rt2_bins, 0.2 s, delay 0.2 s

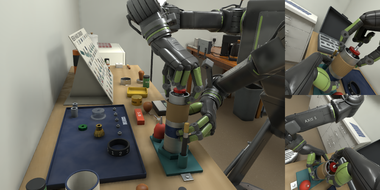R 520 23 166, 0 0 -100, -37 93 0, 41, tips 15 18 124, 24 74 125, 6 74 125, -10 43 56, -22 41 51. L 519 24 74, 90 -22 -38, -24 -97 0, 47, tips 15 -16 124, 24 -77 125, 6 -78 126, -10 -42 56, -22 -42 51. Base. Camera 859 405 350, -49 -80 -35, -86 51 3

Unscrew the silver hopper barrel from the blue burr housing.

0 128 128 128 127 129 149 185 128 128 128 128 128 128 128 128 128 128 128 128 128 128 128 128 128 128 128 128 128 169 128 128 128 128 128 128 128 128 128 128 128 128 128 128 128 128 128 128
